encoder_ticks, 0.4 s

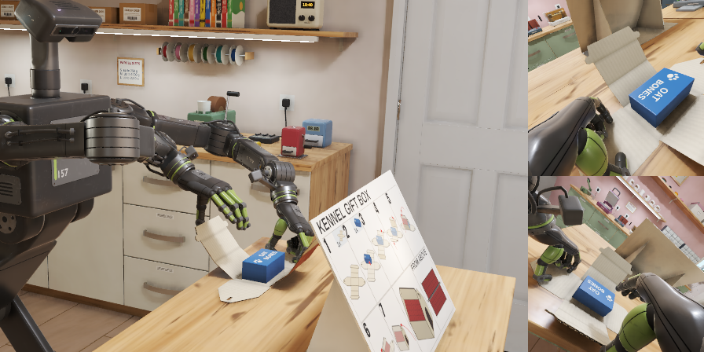R joints 99 3 -102 114 -136 98 -67, 433 72 102, 29 -1 -96, 96 -1 29, 96, tips 14 -13 123, 21 102 125, 4 101 125, -13 102 122, -28 100 105. L joints 71 56 -82 94 -92 41 -160, 530 196 0, -14 -35 -93, -94 35 1, 31, tips 16 -15 108, 16 -79 108, 6 -44 74, -10 -40 66, -21 -39 59. Torso joints 385. Base. Camera 1065 -1198 529, -38 90 -22, 92 40 3
3169,2080,893,3344,498,3165,1285,96,14,-13,123,21,102,125,4,101,125,-13,102,122,-28,100,105,2851,2688,1110,3112,1006,2518,224,31,16,-15,108,16,-79,108,6,-44,74,-10,-40,66,-21,-39,59,385,0,0,2048

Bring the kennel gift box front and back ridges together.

3188,2112,927,3219,557,3062,1154,96,17,-19,119,21,110,122,4,110,123,-13,111,119,-27,106,101,2840,2687,1106,3108,1006,2509,217,32,12,-14,109,15,-79,108,6,-44,74,-10,-40,66,-21,-39,59,384,0,0,2048
